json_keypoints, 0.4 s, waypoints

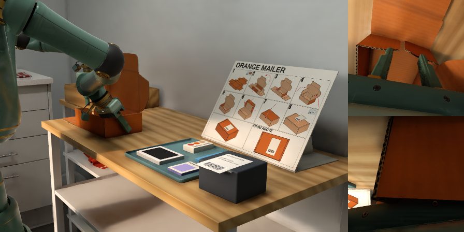R 508 -28 23, 57 -13 -81, -5 98 -20, 22. L 498 211 90, 4 0 -100, 99 11 4, 46. Base. Camera -161 -1230 375, 58 79 -22, 80 -59 0
{"right": {"points": [440.3, -11.8, 120.6, 509.4, -48.5, 27.2, 507.3, -7.2, 18.9]}, "left": {"points": [493.0, 211.6, 209.8, 530.9, 214.7, 91.3, 465.7, 207.7, 88.5]}, "base": [0.0, 0.0, 0.000]}

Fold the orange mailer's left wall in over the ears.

{"right": {"points": [441.0, -13.4, 104.5, 513.2, -51.1, 14.0, 511.6, -10.2, 5.3]}, "left": {"points": [494.2, 262.5, 222.6, 520.6, 276.5, 102.2, 469.7, 240.0, 103.1]}, "base": [0.0, 0.1, 0.000]}
